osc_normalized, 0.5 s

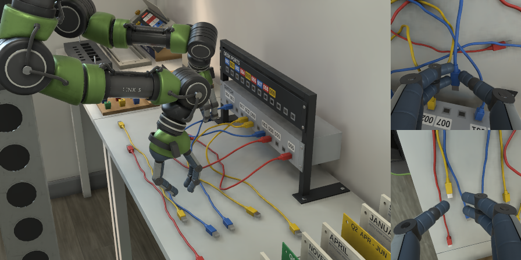R 219 -213 886, 18 -2 -98, 98 0 18, 18, tips 0 -18 145, 12 17 147, -12 17 147. L 410 90 902, 11 -15 -98, -1 99 -15, 7, tips 0 12 144, 12 -11 146, -12 -13 147. Base. Camera -114 -1194 1527, 32 84 -43, 93 -37 -3

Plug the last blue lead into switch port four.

[0.003, -0.002, -0.001, 0.000, 0.000, 0.000, 0.71, 0.000, 0.000, 0.000, 0.000, 0.000, 0.000, 0.000, 0.000, 0.000, 0.260, -0.035, -0.013, -0.003, 0.000, -0.056, 1.00, 0.000, 0.000, 0.000, 0.000, 0.000, 0.000, 0.000, 0.000, 0.000, 0.000, 0.000, 0.000]
